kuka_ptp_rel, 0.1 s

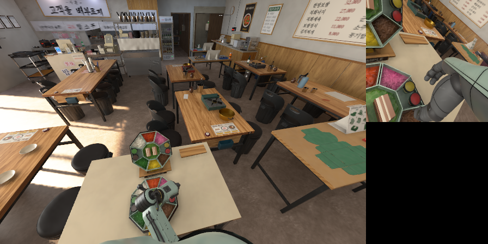R joints -77 -10 120 -38 -103 74, 273 299 935, 1 0 -100, 99 -14 1, 75, tips 19 10 149, 31 104 150, 8 104 150, -14 48 80. Torso joints 773. Base. Head 38 40. Camera 97 52 1764, 60 47 -64, 61 -79 0

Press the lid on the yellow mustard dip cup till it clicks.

PTP_REL {A1 -1.92, A2 -2.52, A3 4.26, A4 0.50, A5 0.22, A6 -3.15}
GRIP(94.7)
SET_thumb({thumb_x 0.0, thumb_y -3.5, thumb_z 0.0})
SET_index({index_x -0.1, index_y 3.6, index_z 0.0})
SET_middle({middle_x 0.0, middle_y 3.5, middle_z 0.0})
